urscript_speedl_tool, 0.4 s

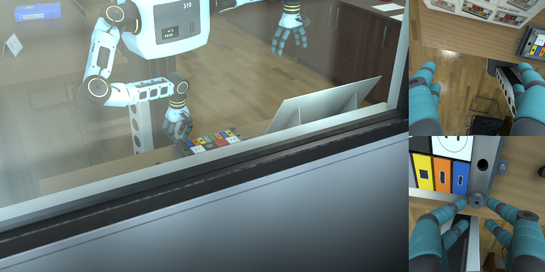R -126 899 1535, -5 100 7, -81 0 -59, 27, tips 18 -22 131, 19 21 131, -19 21 131, -19 -21 131. L 303 628 1722, 0 100 0, -81 0 -59, 112, tips 19 66 131, 19 -66 131, -19 -66 131, -19 66 131. Base. Camera 966, -1 51 86, 100 3 0

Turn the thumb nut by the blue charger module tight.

speedl(in_tool([0.014, 0.033, -0.002, -0.18, 0.00, -2.02]), a=5) # right
rq_move(195) # right
set_thumb([0.000, 0.000, 0.000]) # right
set_index([0.000, 0.000, 0.000]) # right
set_middle([0.000, 0.000, 0.000]) # right
set_ring([0.000, 0.000, 0.000]) # right
speedl(in_tool([0.000, 0.000, 0.000, 0.00, 0.00, 0.00]), a=5) # left
rq_move(0) # left
set_thumb([0.000, 0.000, 0.000]) # left
set_index([0.000, 0.000, 0.000]) # left
set_middle([0.000, 0.000, 0.000]) # left
set_ring([0.000, 0.000, 0.000]) # left
set_base([0.000, 0.000, 0.000])
